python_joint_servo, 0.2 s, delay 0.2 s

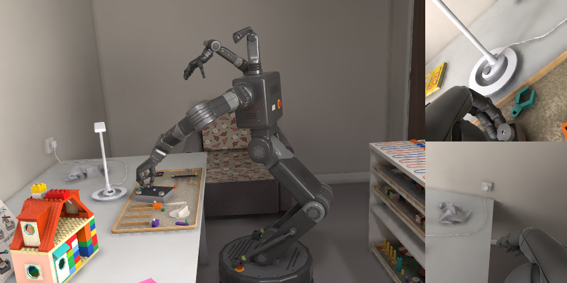R joints 106 61 -63 102 -82 83 -133, 460 -225 478, -5 41 -91, 99 12 0, 96, tips 15 -12 123, 21 106 124, 4 106 125, -13 107 122, -28 104 102. L joints 59 86 -89 111 34 -43 76, 403 467 56, 0 0 -100, -93 -37 0, 12, tips 13 -32 124, 24 -65 127, 6 -54 123, -10 -43 56, -22 -42 51. Torso joints 284. Base. Camera -648 1992 696, 41 -88 -24, -91 -40 -7
right.servo_j([1.847, 1.066, -1.107, 1.783, -1.424, 1.442, -2.317])
right.gripper.move(0.096)
right.move_thumb(0.015, -0.012, 0.123)
right.move_index(0.021, 0.106, 0.124)
right.move_middle(0.004, 0.106, 0.125)
right.move_ring(-0.013, 0.107, 0.122)
right.move_little(-0.028, 0.104, 0.102)
left.servo_j([1.038, 1.506, -1.545, 1.930, 0.590, -0.755, 1.330])
left.gripper.move(0.012)
left.move_thumb(0.013, -0.032, 0.124)
left.move_index(0.024, -0.065, 0.127)
left.move_middle(0.006, -0.054, 0.123)
left.move_ring(-0.010, -0.043, 0.056)
left.move_little(-0.022, -0.042, 0.051)
torso.move(0.284)
base.move(0.000, 0.000, 0.000)

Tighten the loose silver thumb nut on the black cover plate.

right.servo_j([1.846, 1.066, -1.107, 1.782, -1.424, 1.442, -2.318])
left.servo_j([1.030, 1.414, -1.506, 1.959, 0.556, -1.067, 1.644])
left.gripper.move(0.021)
left.move_thumb(0.014, -0.027, 0.124)
left.move_index(0.024, -0.069, 0.126)
left.move_middle(0.006, -0.062, 0.124)
left.move_ring(-0.011, -0.042, 0.057)
left.move_little(-0.021, -0.041, 0.051)
